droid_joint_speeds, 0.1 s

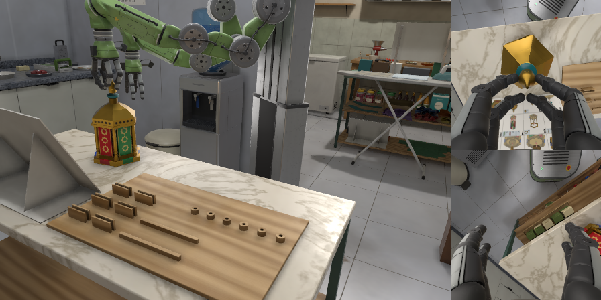R joints 13 -24 80 61 109 160 6, 451 -285 1000, 0 0 -100, 0 100 0, 126, tips 18 -74 147, 18 74 147, -18 74 147, -18 -74 147. L joints -20 30 61 23 117 151 76, 593 9 1091, 0 0 -100, -47 88 1, 25, tips 19 22 146, 18 -19 146, -18 -8 143, -18 8 143. Torso joints 778. Base. Camera 729 1246 1315, -40 -84 -35, -91 42 3

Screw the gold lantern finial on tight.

[0.00, 0.00, 0.00, 0.00, 0.00, 0.00, 0.00, 0.00, 0.000, 0.000, 0.000, 0.000, 0.000, 0.000, 0.000, 0.000, 0.000, 0.000, 0.000, 0.000, -0.07, 0.04, 0.20, -0.38, 0.29, -0.39, -1.83, 0.92, 0.000, 0.000, 0.000, 0.000, 0.000, 0.000, 0.000, -0.014, 0.006, 0.000, 0.000, 0.000, 0.000, 0.000, 0.000, 0.00]
